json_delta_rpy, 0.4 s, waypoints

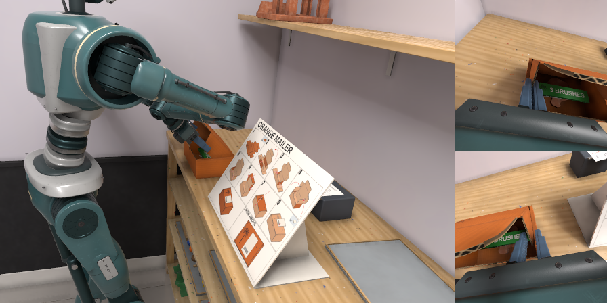R 422 -20 937, 71 -22 -67, -29 -96 0, 18. L 488 176 940, 77 -25 -59, -32 -95 -2, 2. Base. Camera -246 -1032 1408, 56 74 -37, 81 -58 8

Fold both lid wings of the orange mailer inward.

{"right": {"position": {"x": -7.9, "y": 1.3, "z": 6.2}, "rotation": {"roll": -1.1, "pitch": 0.2, "yaw": 0.5}}, "left": {"position": {"x": 0.0, "y": -0.1, "z": -0.1}, "rotation": {"roll": 0.0, "pitch": -0.4, "yaw": 0.1}, "grip": 0.03}, "base": {"forward": 0.0, "left": -0.2, "turn_left": 0.0}}
